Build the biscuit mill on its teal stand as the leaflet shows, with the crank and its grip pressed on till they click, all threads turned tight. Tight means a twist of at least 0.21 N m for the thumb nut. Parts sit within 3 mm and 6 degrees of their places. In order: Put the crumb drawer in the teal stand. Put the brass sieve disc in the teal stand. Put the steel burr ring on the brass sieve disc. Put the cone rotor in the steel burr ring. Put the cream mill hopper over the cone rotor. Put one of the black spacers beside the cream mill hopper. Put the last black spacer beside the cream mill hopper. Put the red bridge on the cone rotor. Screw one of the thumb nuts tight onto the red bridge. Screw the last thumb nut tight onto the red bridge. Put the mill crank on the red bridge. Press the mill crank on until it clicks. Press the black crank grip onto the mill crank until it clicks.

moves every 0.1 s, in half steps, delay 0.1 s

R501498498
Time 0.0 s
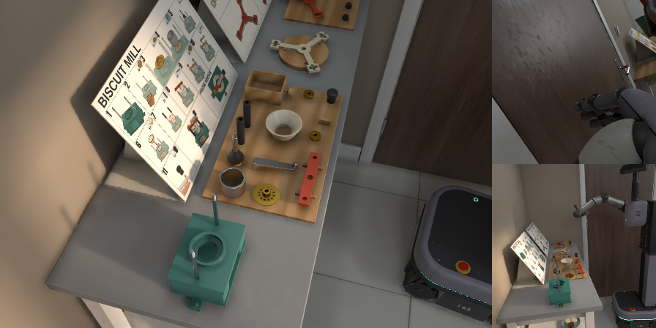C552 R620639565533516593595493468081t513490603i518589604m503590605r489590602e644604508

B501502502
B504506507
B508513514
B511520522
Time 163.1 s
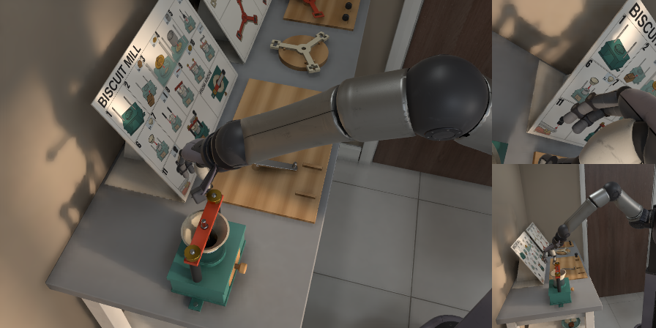C552 R478680383499600500430499572036t515519604i520568605m505568605r491534555e553592345

R531500470t493489500
R515500461t497487500
R496500461t501489500
R481500467t504491500
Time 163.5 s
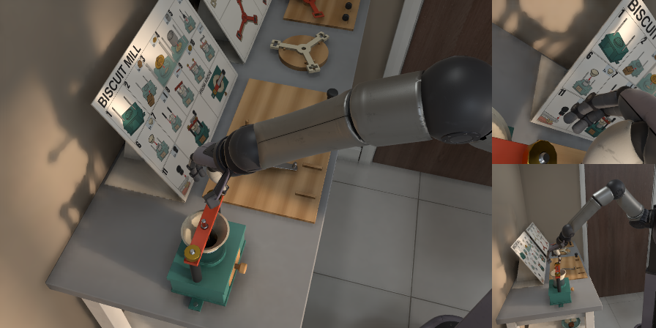C552 R481680379500600501430499572046t505509604i520568605m505568605r491534555e555591342

R472498478t507495500
R467498492t508499501
R465498505t509504501
R472500519t508507501
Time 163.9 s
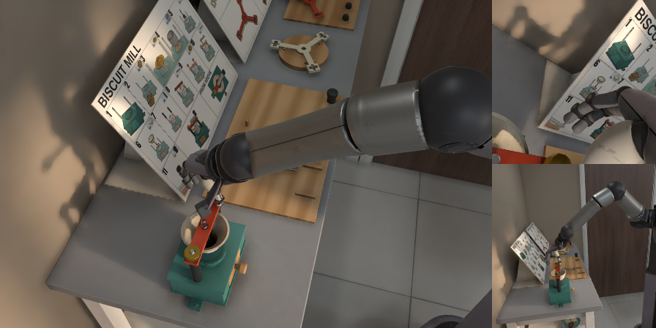C552 R477680376500600501430499571055t511500604i520568605m505568605r491534555e553593342

R483500532t505510501
R501500537t502512500
R518498534t499512500
R532498524t496510499
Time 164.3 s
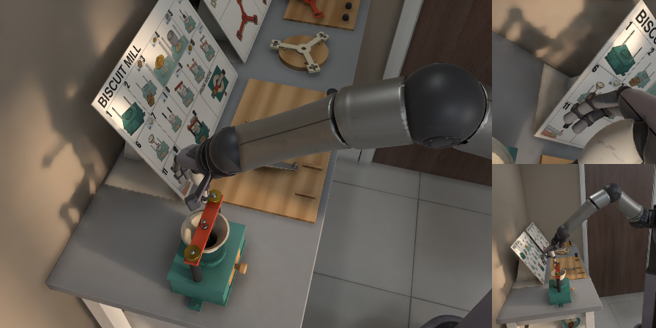C552 R475680381500600500430500572045t520510604i520568605m505568605r491534555e551594345

R540498513t494506500
R541498497t492501500
R537500485t490496501
R528500473t489491501
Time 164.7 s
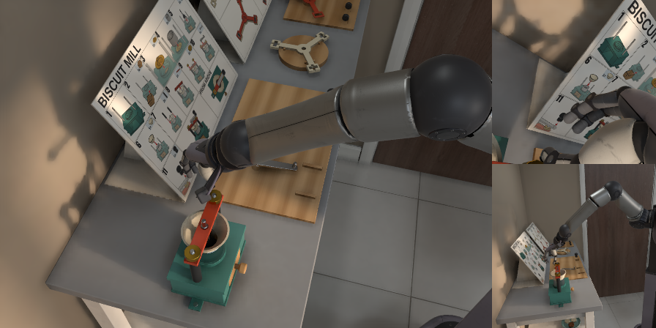C552 R479680382499600500430499572030t518525603i520568605m505568605r491534555e553591344

R517502465t489485501
R503502463501496498500t489479502
R491502467500492500500t491473502
R485502463500482500500t494468502
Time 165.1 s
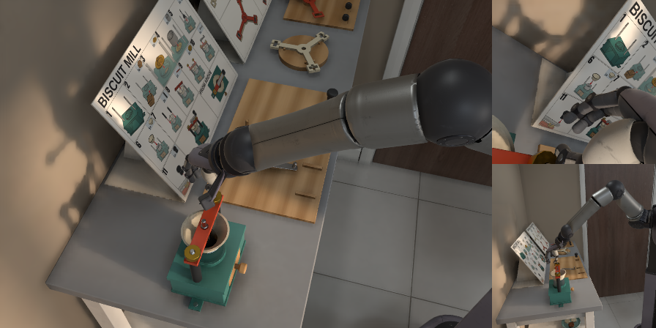C552 R479680379499600501430499571023t508532600i520568605m505568605r491534555e554591342

R483502454500470500500t498463502
R502502458500460500500t502461501
R538504473500454500500t504459501
R556504497498450499500t511457500
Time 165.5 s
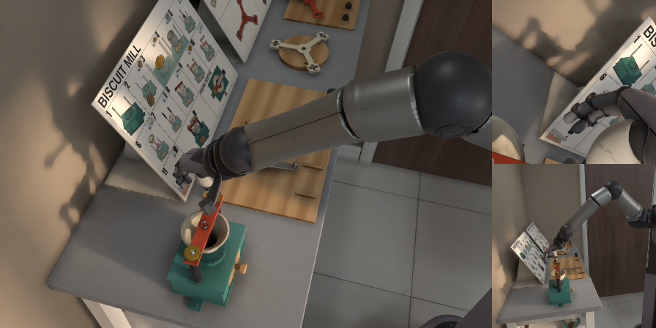C552 R476680376499600501418498557026t499529600i520568605m505568605r491534555e555589345

R544504524498450499500t512454500
R524506529499448497500t514452500
R500508510499448497500t517455499
R478500490500448500500t512493499
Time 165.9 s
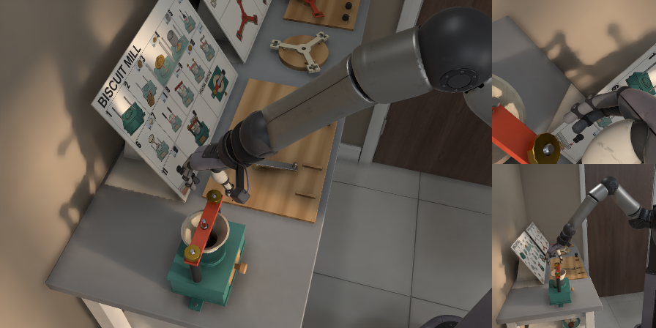C552 R481680378500600501405499532066t513489602i520568605m505568605r491534555e557585361

R480502476500448500500t501516503
R490500469499450502500t495522503
R502496462499456502500t495517501
R516494470499462502500t497513500
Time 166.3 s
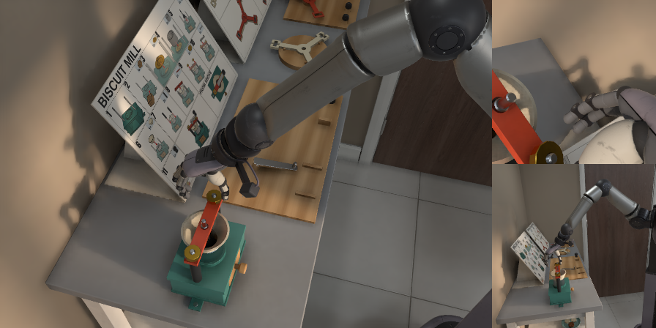C552 R479681374500600500400500504052t512503604i520568605m505568605r491534555e558587374

R530496484499472502500t499512500
R535498495499480502500t501511500
Rt502509499
hold
